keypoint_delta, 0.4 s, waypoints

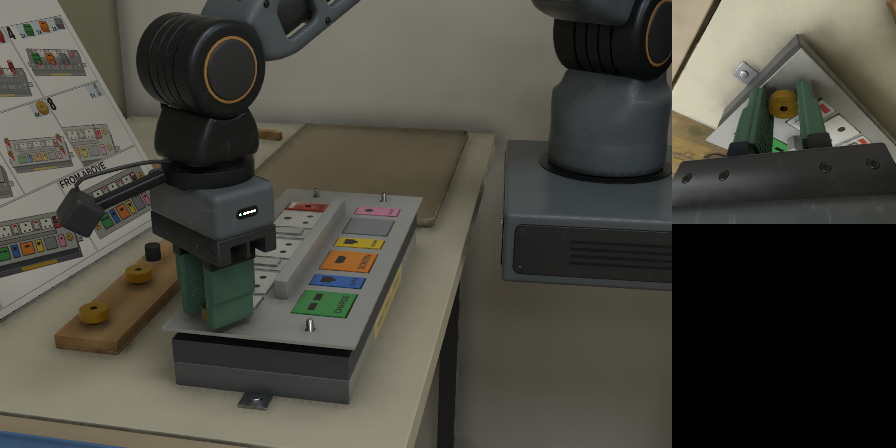R -98 309 657, 1 100 0, -66 0 75, 25. Base. Camera 381, 0 35 94, 100 1 0

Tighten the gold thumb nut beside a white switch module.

R499500501469500513531500486 B500500500
